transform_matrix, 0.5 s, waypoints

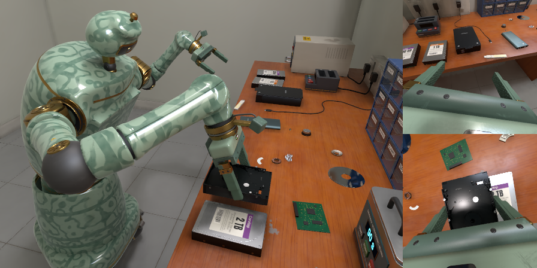R 699 -250 87, 38 -1 -92, -2 -100 0, 101. L 479 505 121, 86 -16 -49, -31 -92 -24, 110. Camera 747 -783 501, -23 84 -49, 96 26 1
right matrix: 0.925 -0.024 0.380 0.699 -0.023 -1.000 -0.006 -0.250 0.380 -0.003 -0.925 0.087; gripper: 0.101
left matrix: 0.414 -0.305 0.858 0.479 -0.351 -0.923 -0.159 0.505 0.840 -0.236 -0.489 0.121; gripper: 0.110

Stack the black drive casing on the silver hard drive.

right matrix: 0.925 -0.028 0.379 0.697 -0.027 -1.000 -0.009 -0.328 0.379 -0.002 -0.925 0.070; gripper: 0.091
left matrix: 0.415 -0.304 0.858 0.479 -0.351 -0.923 -0.158 0.505 0.839 -0.236 -0.490 0.121
